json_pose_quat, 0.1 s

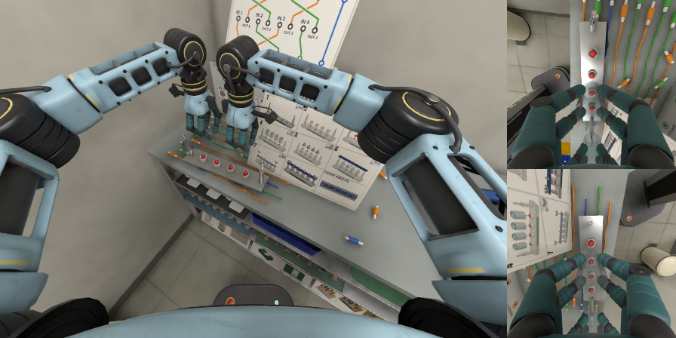R 505 29 194, 0 0 -100, -90 43 0, 15, tips 19 -15 131, 19 16 131, -19 16 131, -19 -16 130. L 558 144 193, 0 -1 -100, 90 -43 0, 16, tips 19 16 130, 19 -16 130, -19 -16 130, -19 16 130. Base. Head 0 52. Camera 130 1 553, 61 0 -79, 0 -100 0
{"right": {"position": [0.505, 0.029, 0.194], "rotation": [0.000, -0.534, 0.845, 0.001], "gripper": 0.015, "thumb": [0.019, -0.015, 0.131], "index": [0.019, 0.016, 0.131], "middle": [-0.019, 0.016, 0.131], "ring": [-0.019, -0.016, 0.130]}, "left": {"position": [0.558, 0.144, 0.193], "rotation": [0.002, 0.845, 0.535, -0.002], "gripper": 0.016, "thumb": [0.019, 0.016, 0.130], "index": [0.019, -0.016, 0.130], "middle": [-0.019, -0.016, 0.130], "ring": [-0.019, 0.016, 0.130]}, "base": [0.000, 0.000, 0.000], "head": [-0.001, 0.908]}

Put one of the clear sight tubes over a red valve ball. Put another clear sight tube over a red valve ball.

{"right": {"position": [0.506, 0.029, 0.185], "gripper": 0.000, "thumb": [0.018, -0.006, 0.127], "index": [0.021, -0.001, 0.124], "middle": [-0.017, 0.000, 0.125], "ring": [-0.017, -0.001, 0.124]}, "left": {"position": [0.558, 0.144, 0.185], "gripper": 0.001, "thumb": [0.019, 0.008, 0.127], "index": [0.021, -0.003, 0.125], "middle": [-0.017, -0.003, 0.125], "ring": [-0.017, 0.004, 0.125]}}
